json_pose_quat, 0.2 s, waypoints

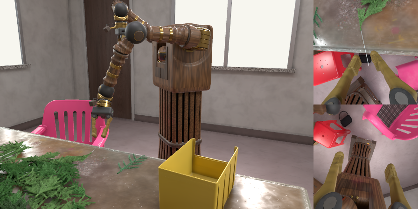R 365 5 390, 0 0 -100, 0 -100 0, 100. L 540 277 46, 27 51 -82, 88 -47 0, 25. Camera 671 1305 417, -35 -91 -23, -93 36 1
{"right": {"position": [0.365, 0.005, 0.390], "rotation": [0.001, 1.000, 0.000, -0.001], "gripper": 0.100}, "left": {"position": [0.540, 0.277, 0.046], "rotation": [0.155, -0.819, -0.489, -0.257], "gripper": 0.025}}

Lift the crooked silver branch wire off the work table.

{"right": {"rotation": [0.001, 1.000, 0.000, 0.000]}, "left": {"position": [0.537, 0.275, 0.021], "rotation": [0.153, -0.820, -0.488, -0.259], "gripper": 0.014}}
